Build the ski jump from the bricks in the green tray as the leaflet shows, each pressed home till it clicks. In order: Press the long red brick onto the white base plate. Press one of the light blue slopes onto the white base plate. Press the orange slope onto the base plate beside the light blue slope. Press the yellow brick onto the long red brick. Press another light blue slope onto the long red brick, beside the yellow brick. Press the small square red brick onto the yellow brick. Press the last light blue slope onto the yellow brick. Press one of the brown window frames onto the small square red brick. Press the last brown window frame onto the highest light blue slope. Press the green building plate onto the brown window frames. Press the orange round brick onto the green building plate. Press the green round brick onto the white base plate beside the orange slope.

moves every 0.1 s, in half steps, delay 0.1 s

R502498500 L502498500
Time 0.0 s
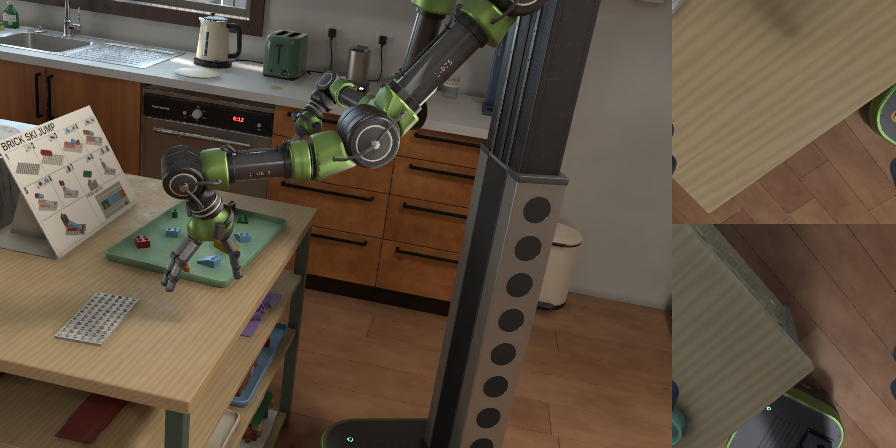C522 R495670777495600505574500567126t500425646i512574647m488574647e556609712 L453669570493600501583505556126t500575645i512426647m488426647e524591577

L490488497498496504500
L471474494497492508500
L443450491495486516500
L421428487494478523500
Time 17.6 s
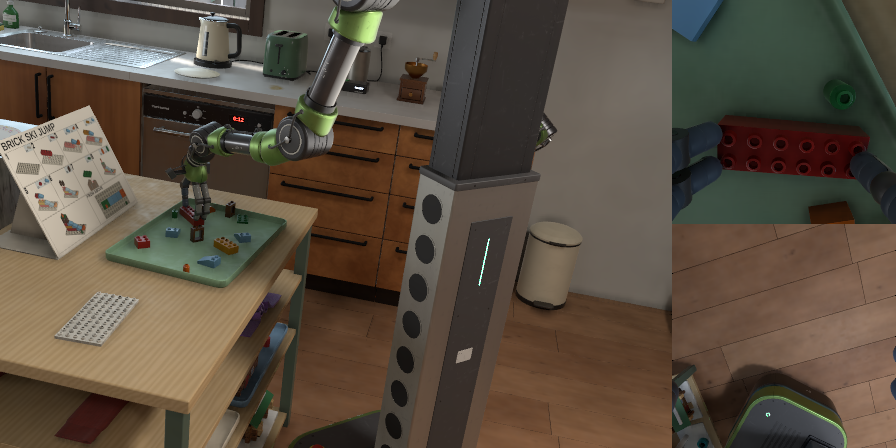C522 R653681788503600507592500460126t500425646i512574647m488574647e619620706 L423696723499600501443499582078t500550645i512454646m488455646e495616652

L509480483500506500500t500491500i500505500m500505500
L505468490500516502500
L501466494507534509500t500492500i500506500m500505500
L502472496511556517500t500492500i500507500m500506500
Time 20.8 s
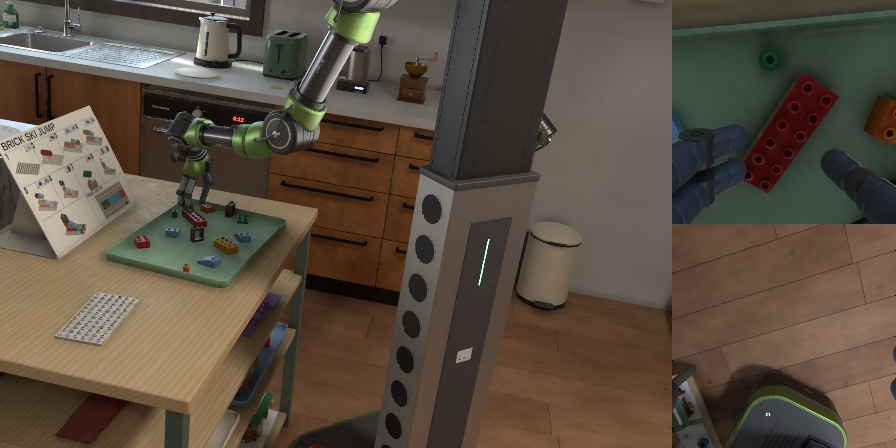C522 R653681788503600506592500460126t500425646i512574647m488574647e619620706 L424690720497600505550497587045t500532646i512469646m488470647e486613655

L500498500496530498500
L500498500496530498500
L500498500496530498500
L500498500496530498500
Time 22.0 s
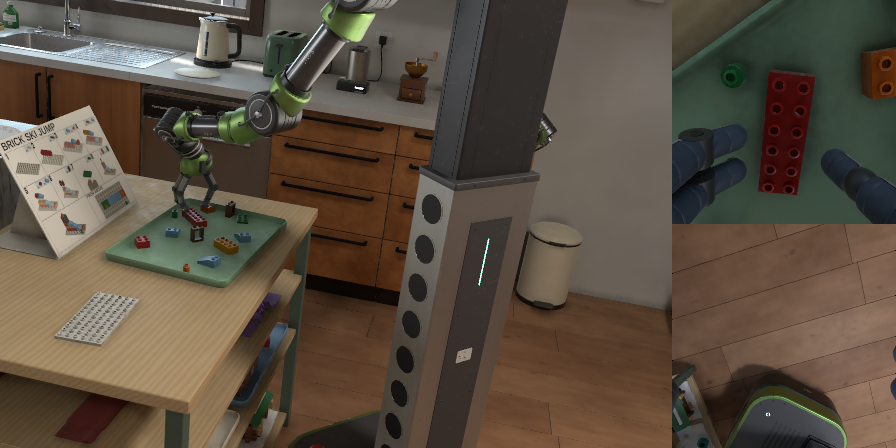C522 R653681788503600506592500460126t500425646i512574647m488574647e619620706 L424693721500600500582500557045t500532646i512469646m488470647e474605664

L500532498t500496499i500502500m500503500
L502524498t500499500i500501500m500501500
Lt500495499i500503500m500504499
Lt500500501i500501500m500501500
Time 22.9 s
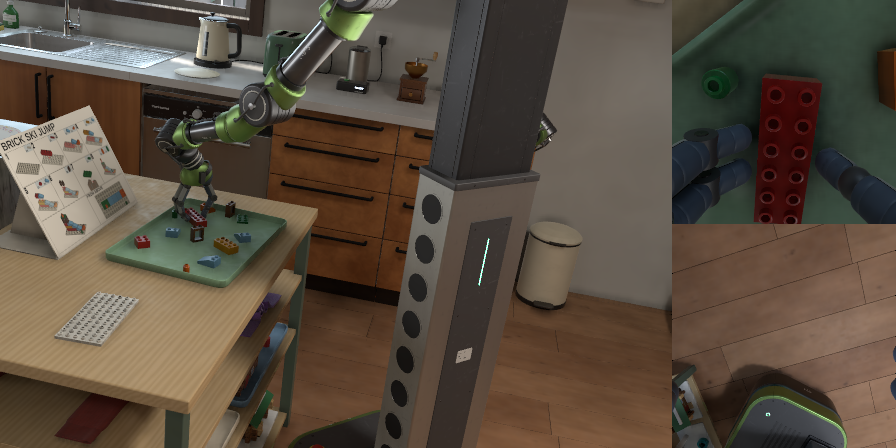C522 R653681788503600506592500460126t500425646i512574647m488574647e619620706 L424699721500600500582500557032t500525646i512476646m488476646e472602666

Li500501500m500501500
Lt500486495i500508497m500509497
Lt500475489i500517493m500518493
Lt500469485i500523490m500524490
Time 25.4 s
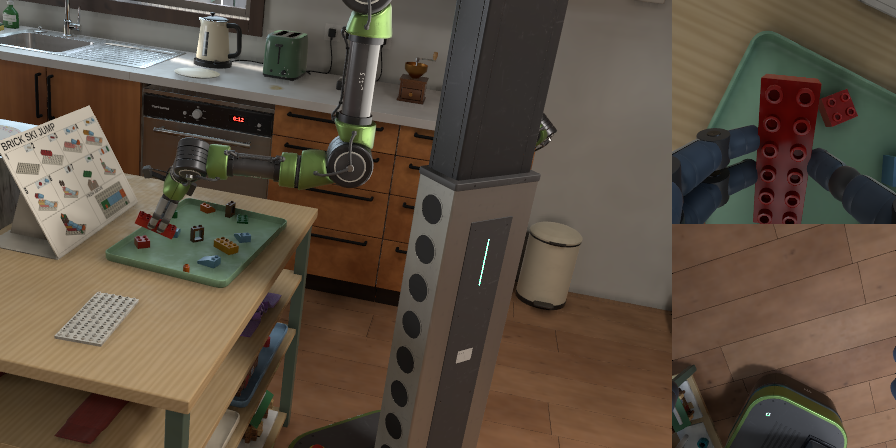C522 R653681788503600506592500460126t500425646i512574647m488574647e619620706 L411679649461592507483485597025t500521644i512479646m488479646e522621633

L467502322518408500500
L467502322518410502500
L467502322516414503500
L467502322516416495500
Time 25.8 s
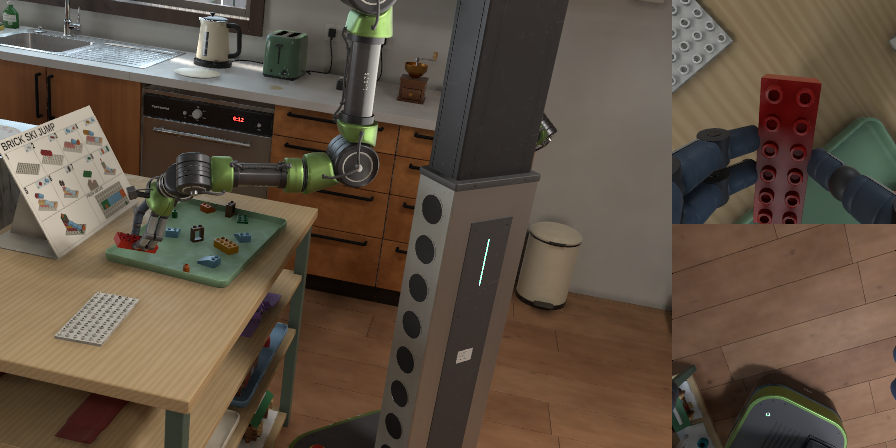C522 R653681788503600507592500460126t500425646i512574647m488574647e619620706 L407679625460591499444477580025t500521644i512479646m488479646e522621634

L465504322516420477500
L461508323518426456500
L457516325521432438500
L460528341521442436500
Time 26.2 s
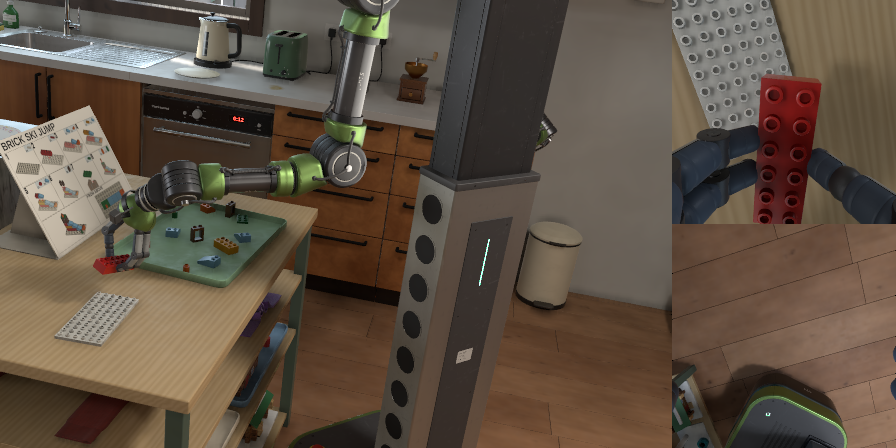C522 R653681788503600506592500460126t500425646i512574647m488574647e619620706 L402680598471595492414477547025t500521644i512479646m488479646e511621630

L469544370518452448500
L482554409511466465500
L494558448
L500546478501490492500
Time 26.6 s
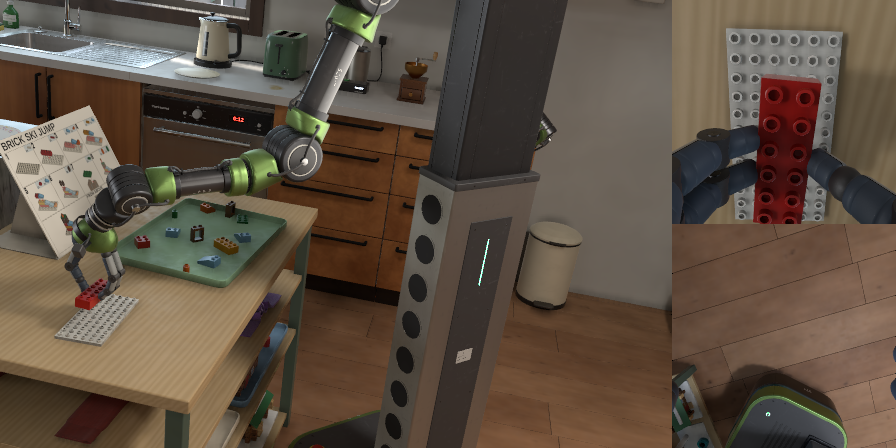C522 R652681787503600507592500460126t500425646i512574647m488574647e619620706 L397687576501600499402502519025t500521644i512479646m488479646e488615616

L503528494
hold
L500504500
Lt500474489i500525489m500526489
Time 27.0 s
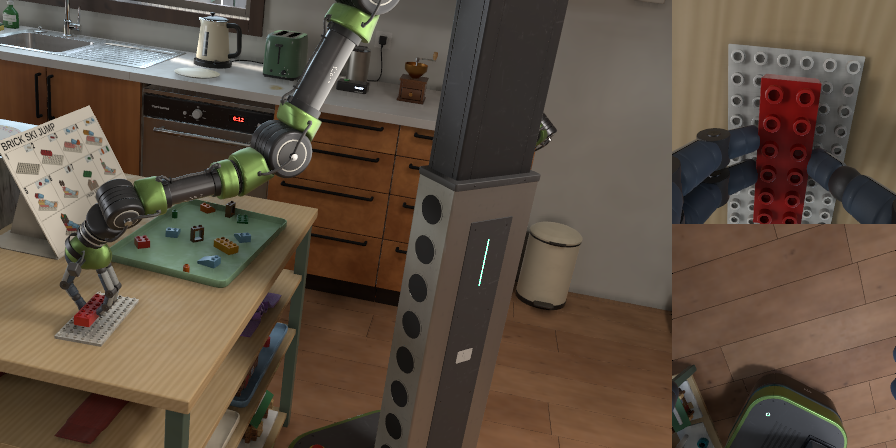C522 R653681788503600507592500460126t500425646i512574647m488574647e619620706 L398693573505600500401505515025t500521644i512479646m488479646e484613613

hold
hold
L500506500
L500514500498502500500
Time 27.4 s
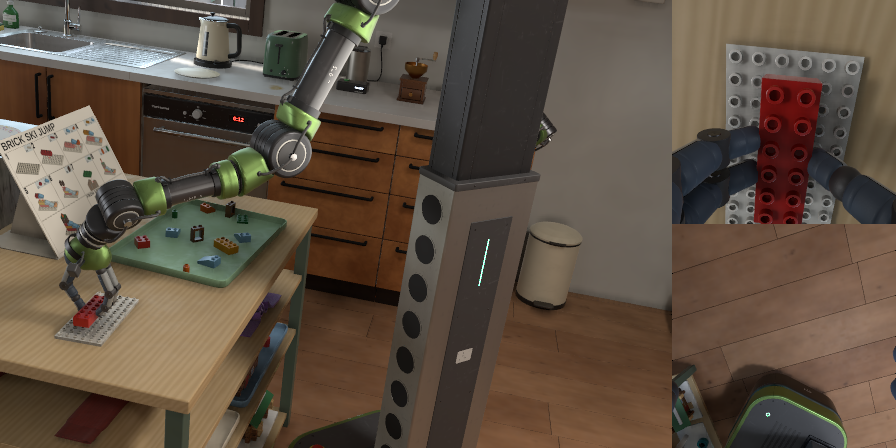C522 R653681787503600507592500460126t500425646i512574647m488574647e619620706 L397693573505600500401505515025t500521644i512479646m488479646e483613613

L500520500
L502520500
L502516500
L502512500
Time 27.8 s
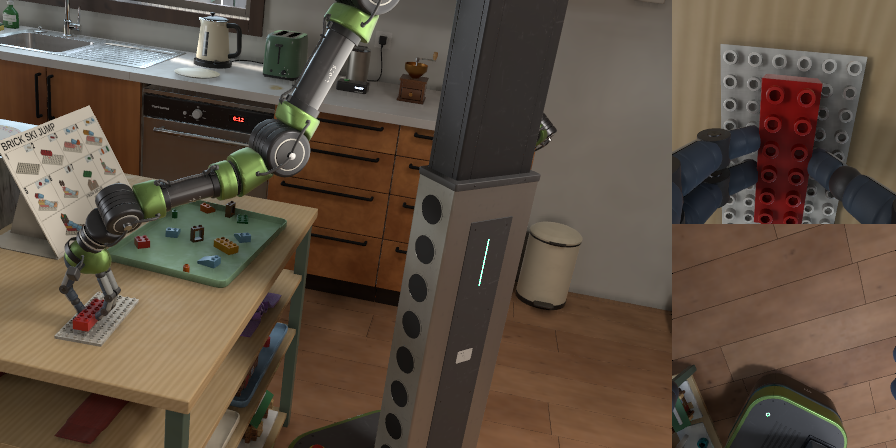C522 R653681788503600507592500460126t500425646i512574647m488574647e619620706 L397695573505600499401505515025t500521644i512479646m488479646e482612612

L502508500
hold
hold
hold
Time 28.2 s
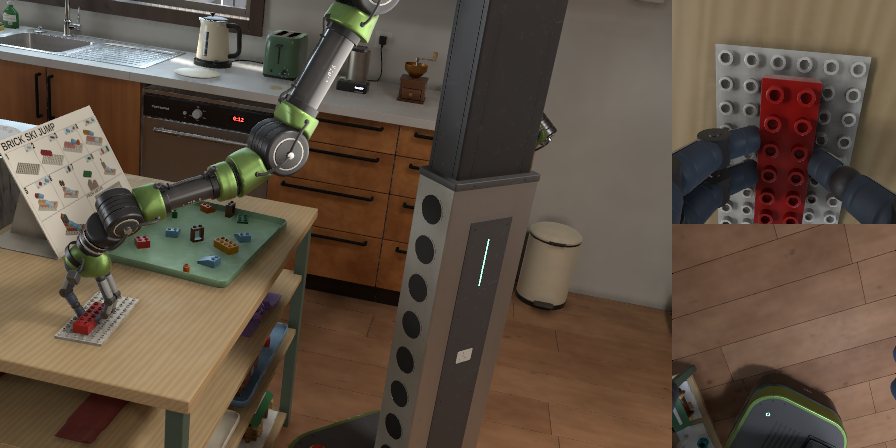C522 R653681788503600507592500460126t500425646i512574647m488574647e619620706 L397697573505600499401505516025t500521644i512479646m488479646e482612612

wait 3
L502502500
hold
hold
L502498500
L502496500
L504494500500498500500
L504494500
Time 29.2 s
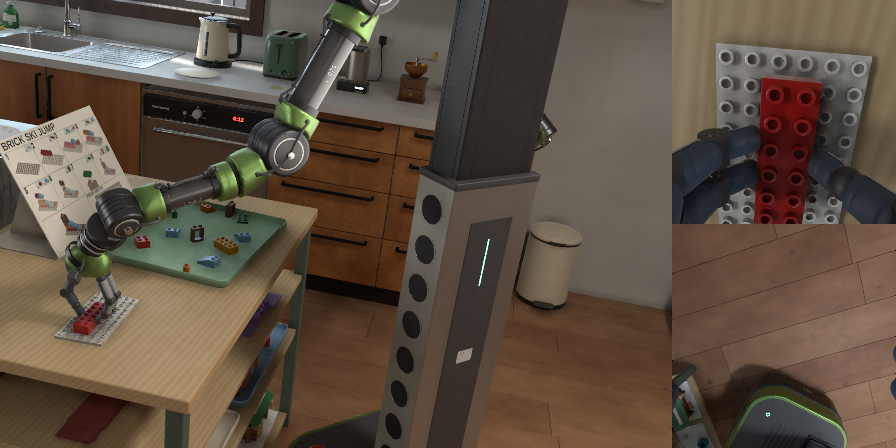C522 R653681788503600507592500460126t500425646i512574647m488574647e619620706 L397697573505600499401505516025t500521644i512479646m488479646e482612612

L504500502
L502504500
hold
hold
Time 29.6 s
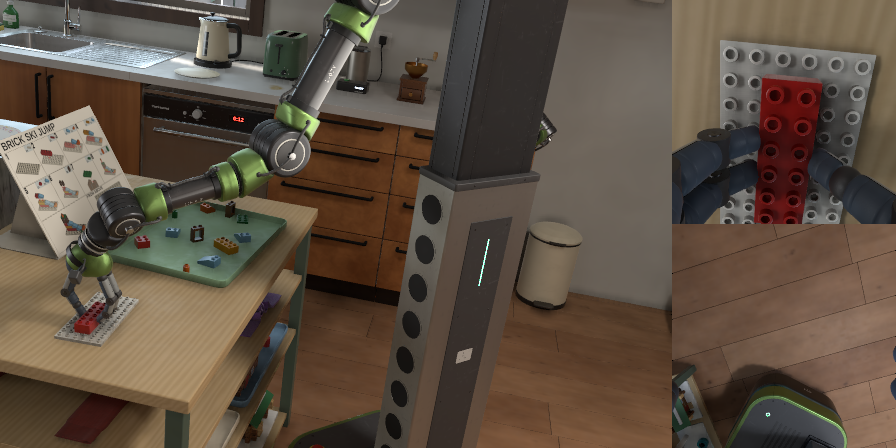C522 R653681788503600507592500460126t500425646i512574647m488574647e619620706 L398697574505600499401505515025t500521644i512479646m488479646e483612612

hold
hold
L500502498
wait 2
L500504498
L500508498
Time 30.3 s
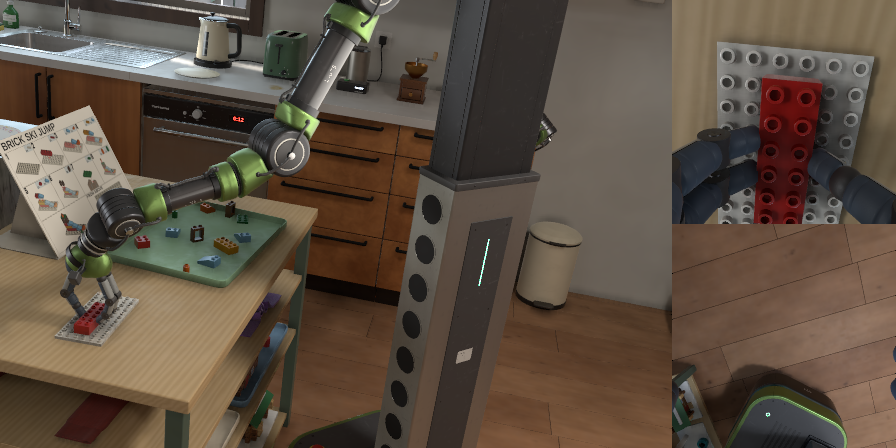C522 R653681788503600507592500460126t500425646i512574647m488574647e619620706 L397697574505600499401505515025t500521644i512479646m488479646e482612612

L500514498
L502520498
L502524500
L502530500
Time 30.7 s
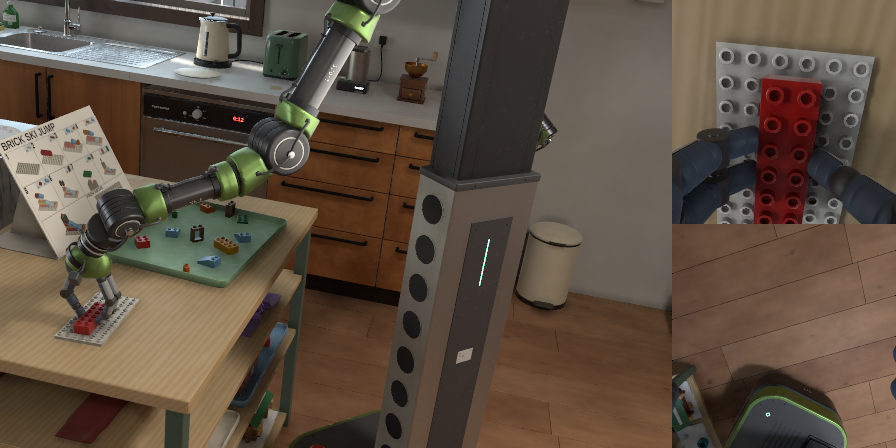C522 R653681788503600506592500460126t500425646i512574647m488574647e619620706 L397698573505600499401505515025t500521644i512479646m488479646e482612612

L502534500t500472486i500523491m500523491
L502536500
L502532500
L502514500
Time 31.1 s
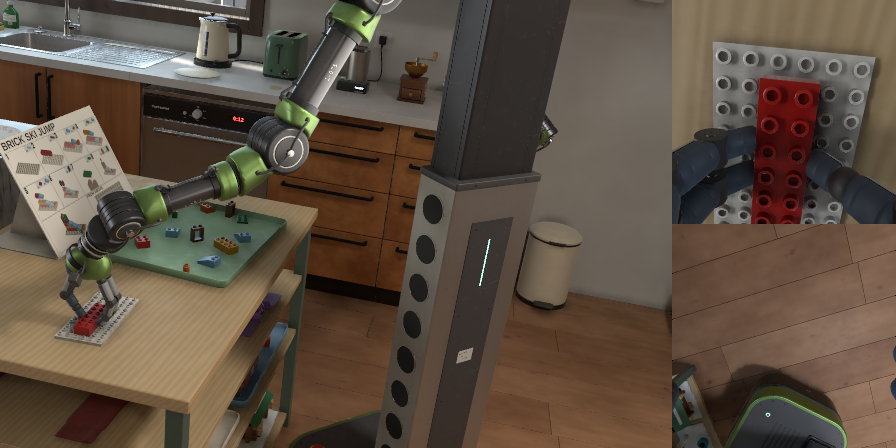C522 R653681788503600506592500460126t500425646i512574647m488574647e619620706 L397699573504600499401504515025t500520643i512478646m488478646e481611611

L504500500
L504496500
hold
hold
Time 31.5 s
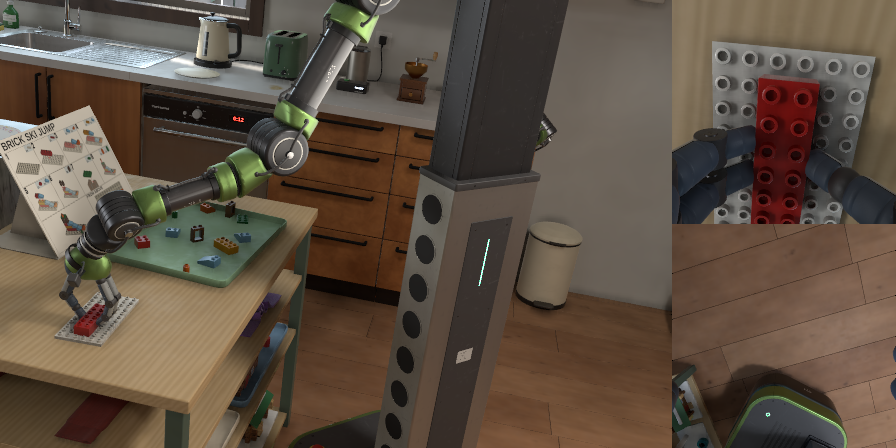C522 R653681788503600507592500460126t500425646i512574647m488574647e619620706 L397699573505600499401505515025t500520643i512478646m488478646e481612612

hold
hold
hold
hold
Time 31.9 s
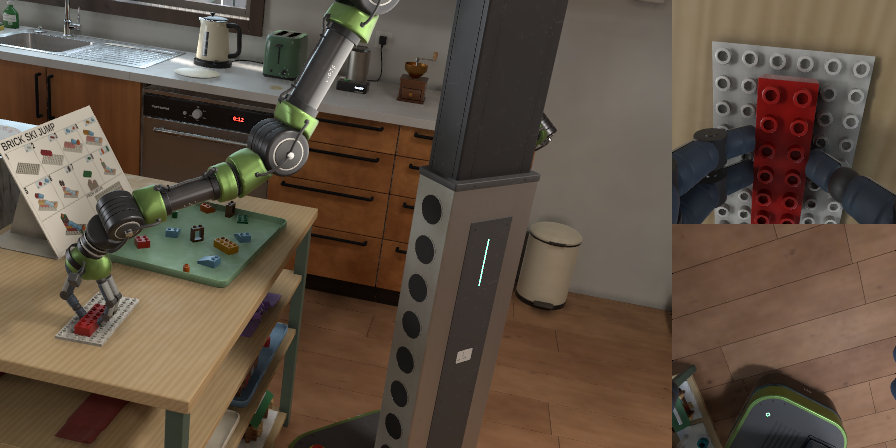C522 R653681788503600507592500460126t500425646i512574647m488574647e619620706 L397698573505600499401505515025t500520643i512477646m488478646e482612612

hold
hold
L500498498
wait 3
Lt500486495i500513496m500513496
L502498500t500501500i500501500m500501500
Lt500501500i500499500m500499500
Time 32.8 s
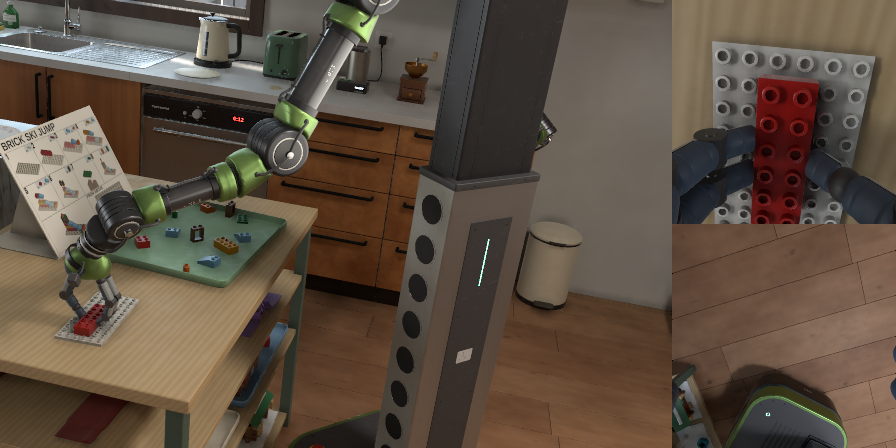C522 R653681788503600507592500460126t500425646i512574647m488574647e619620706 L397698573505600499401505515025t500520643i512477646m488477646e482612612

Lt500502500i500498500m500498500
Li500498500m500498500
hold
L502496500
L502490500
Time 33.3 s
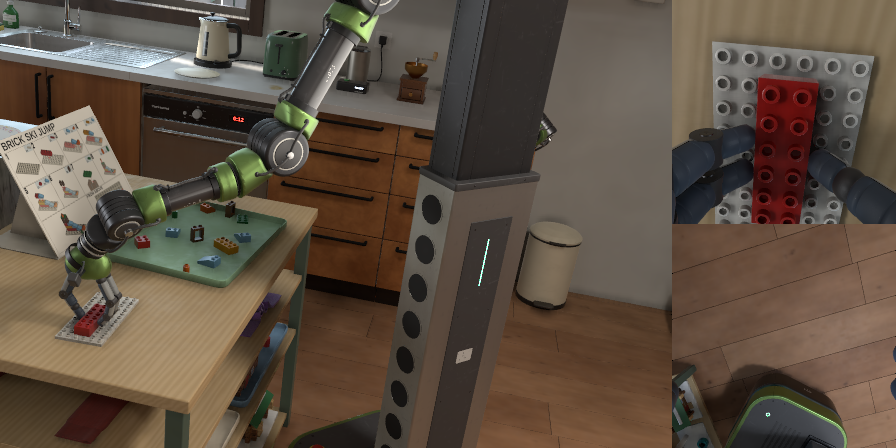C522 R653681788503600507592500460126t500425646i512574647m488574647e619620706 L397698573505600499401505515031t500523643i512475647m488475647e482612612

L502484500
L500480500
L502478500
L500478498t500502501m500499500
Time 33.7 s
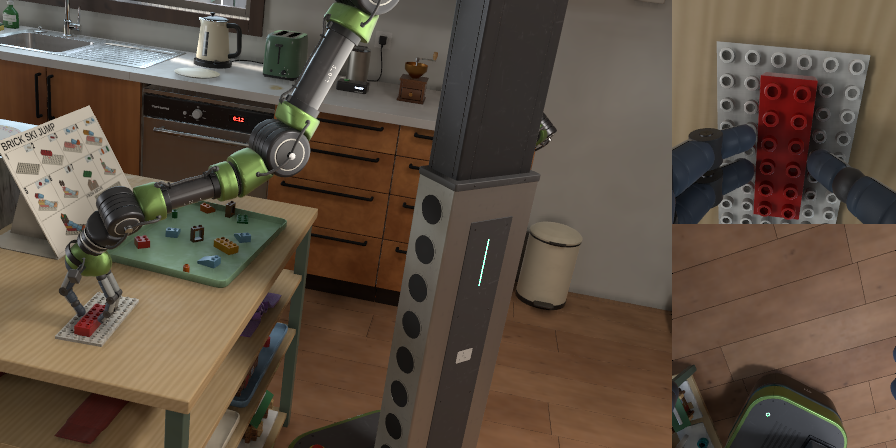C522 R653681788503600507592500460126t500425646i512574647m488574647e619620706 L397696574505600499401505515031t500523643i512474647m488475647e483612612

L502482500500500504500t500502502i500502500m500502500
L500488498503500510500t500495499i500507498m500507498
L502494500503500512500t500499500i500503499m500503499
Lt500491498i500508498m500508498
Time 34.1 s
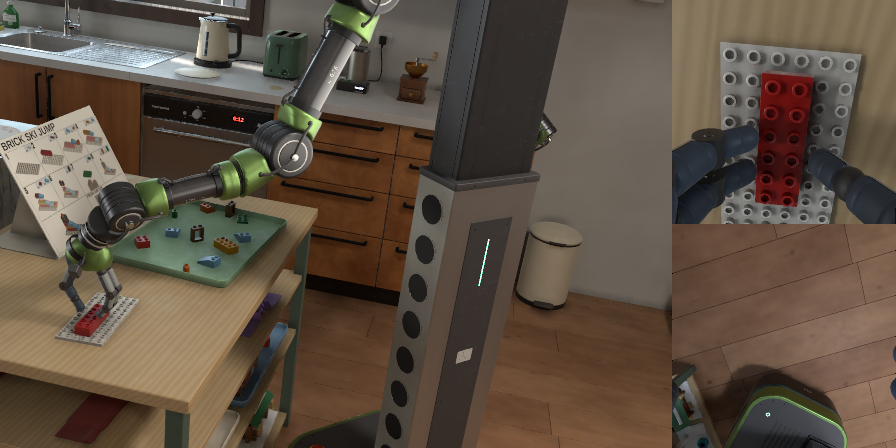C522 R653681788503600507592500460126t500425646i512574647m488574647e619620706 L397694574503600500401503515027t500522644i512478646m488478646e484613613

Lt500503502i500498501m500498501
Lt500504502
Lt500499502i500502501m500502501
Li500503501
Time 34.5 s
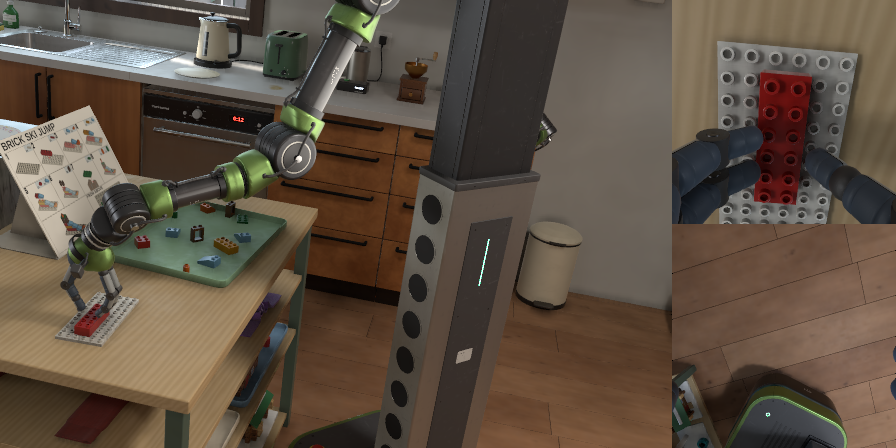C522 R653681788503600507592500460126t500425646i512574647m488574647e619620706 L397693574500600500401500515027t500523645i512478646m488478646e486614614

Li500504500
Lt500495500i500504500m500505500
Lt500495500i500505500m500504500
Lt500495500i500505500m500504500
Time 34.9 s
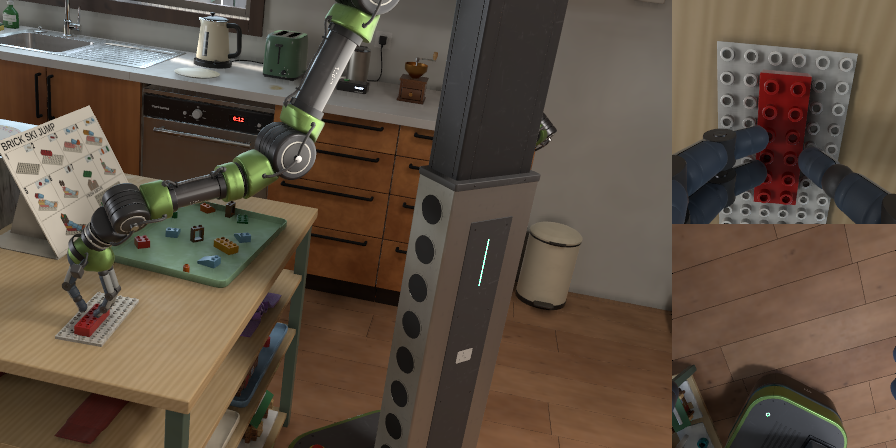C522 R653681788503600507592500460126t500425646i512574647m488574647e619620706 L397693574500600500401500515015t500516646i512483646m488484646e486614614

Lt500495500i500505500m500505500
Lt500495500i500505500
Lt500495500i500505500m500504500
Lt500495500i500505500m500505500
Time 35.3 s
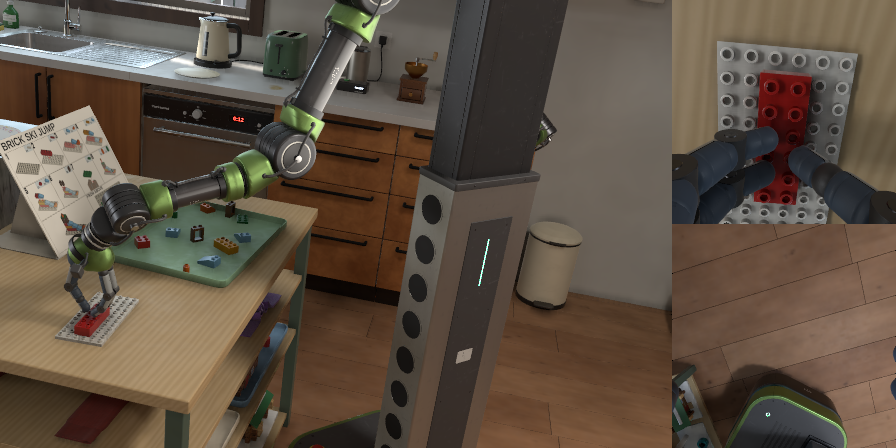C522 R653681788503600507592500460126t500425646i512574647m488574647e619620706 L397693574500600500401500515004t500510646i512489647m488489646e486614614

Lt500495500i500505500
Li500505500m500505500
L500502498t500499500i500502500m500502500
L500508498t500492497i500506498m500506498
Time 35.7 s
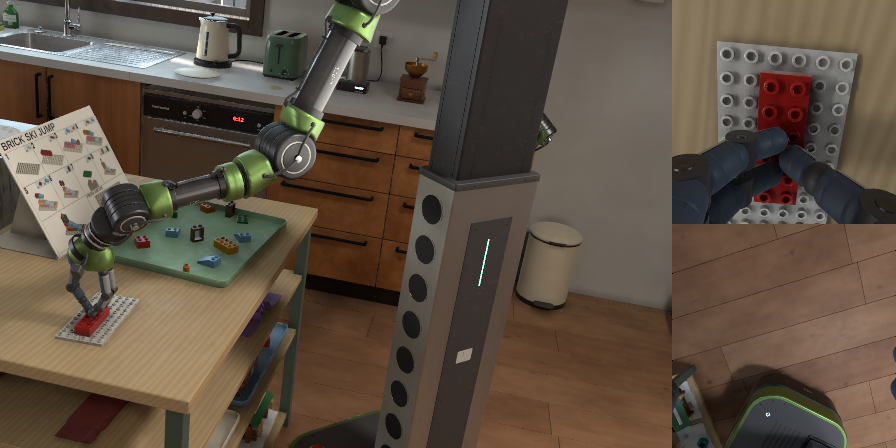C522 R653681788503600507592500460126t500425646i512574647m488574647e619620706 L397694574500600500401500515000t500506646i512494647m488493647e486614614

L502514500t500483491i500513494m500513494
L502518500t500474483i500520488m500520489
L504522500t500478486i500519490
L504526500t500484490i500514492m500513493
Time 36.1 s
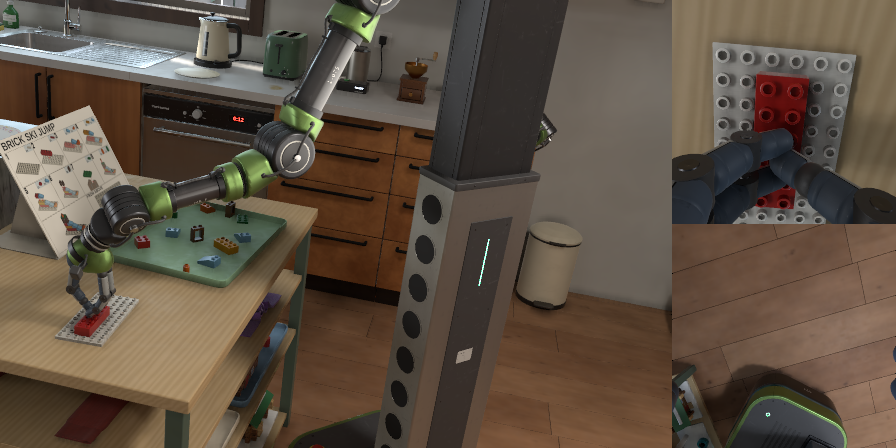C522 R653681788503600507592500460126t500425646i512574647m488574647e619620706 L397695573500600500401500515000t500499642i512498644m488498644e485613613

L502526500t500491495i500509496m500508496
L502532500t500495498i500505499m500505499
L502534500t500498500i500502500m500502500
L502534500t500501501i500500501m500500501
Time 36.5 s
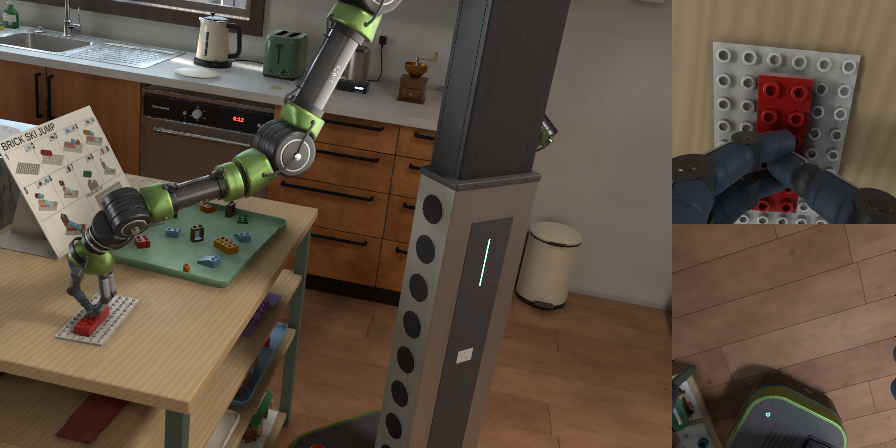C522 R654681788503600506592500460126t500425646i512574647m488574647e619620706 L397695573499600500401499515000t500499642i512498644m488498644e484613613

L502522500
L502496500i500501501
L502484502
L504484502t500500501
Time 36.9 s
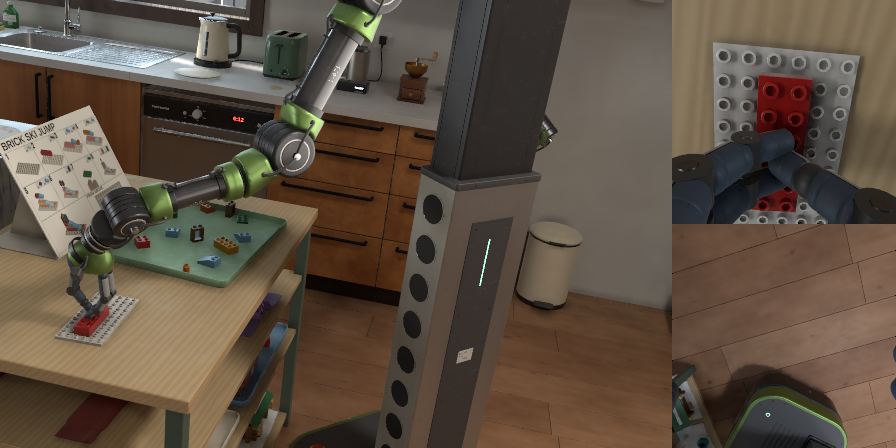C522 R653681788503600506592500460126t500425646i512574647m488574647e619620706 L397695573499600500401499515000t500500643i512497645m488497645e484613613

Li500503499m500502499
L504490500t500497499m500503499
hold
Li500504498
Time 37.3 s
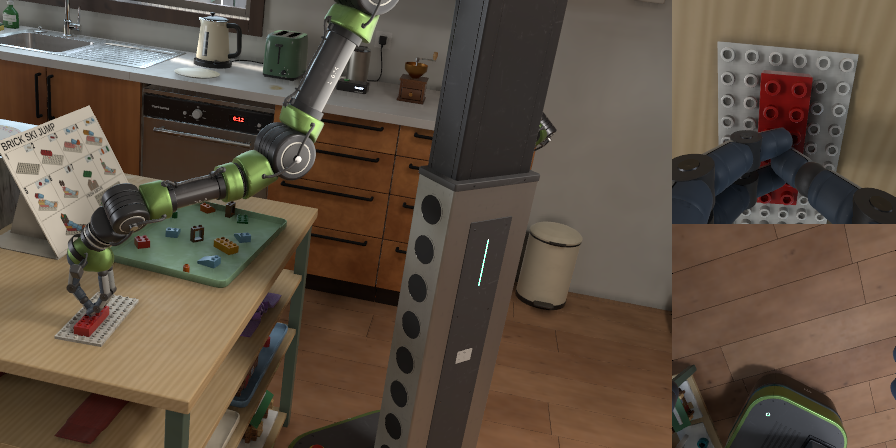C522 R653681787503600507592500460126t500425646i512574647m488574647e619620706 L397693574500600500401500515000t500501644i512496646m488496646e486614614

Lm500504498
Lt500497498i500505498
L500484500t500496498m500505498
L502460500t500497498i500504498m500504498
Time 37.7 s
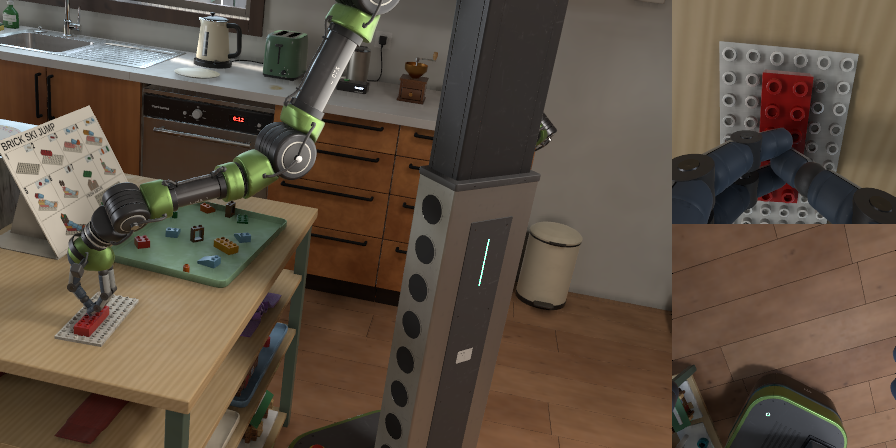C522 R653681787503600507592500460126t500425646i512574647m488574647e619620706 L397693573500600500401500515000t500501643i512496646m488496646e486614614

L511438515498518504500t500502499i500500499m500499499
L525428538495548510500t500515502i500488501m500488501
L541436559487578517500t500525503i500482501m500477502
L548452568482596524500t500529502i500476501m500480501
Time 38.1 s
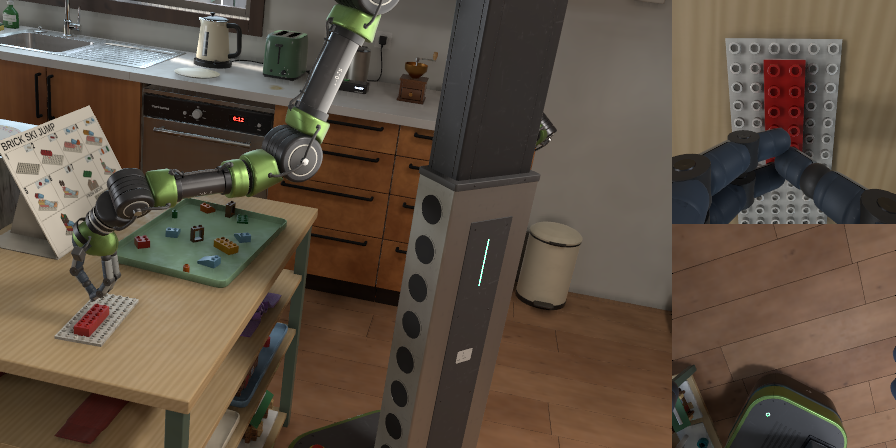C522 R653681787503600507592500460126t500425646i512574647m488574647e619620706 L400683578495600498406496533008t500512645i512488646m488487646e492616617

L550470572476604526500i500480500m500482500
L548482572472608526500
L544490569470608525500t500503500i500494500
L542494565468608521500
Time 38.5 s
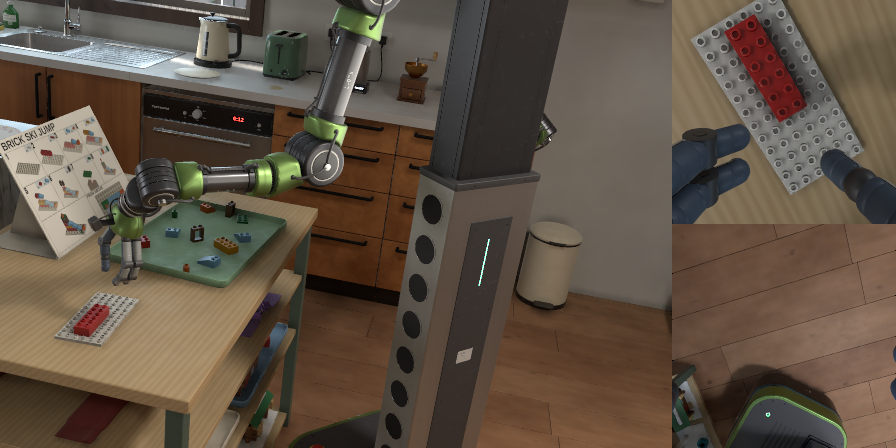C522 R653681788503600507592500460126t500425646i512574647m488574647e619620706 L406679588481598491434494575044t500532645i512470647m488471646e501619623

L539498563463608517500
L539500561461608515500
L539500559459608510500
L537500557458608506500
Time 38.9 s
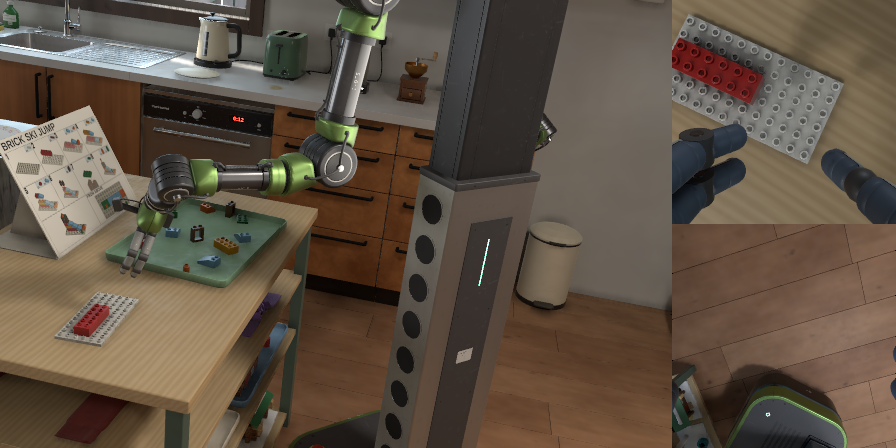C522 R653681788503600507592500460126t500425646i512574647m488574647e619620706 L412679598465593487487508599045t500532645i512469647m488469646e508621628

L537500555458608500500
L537502555458606498500
L537500555455606496500
L535500553453606496500
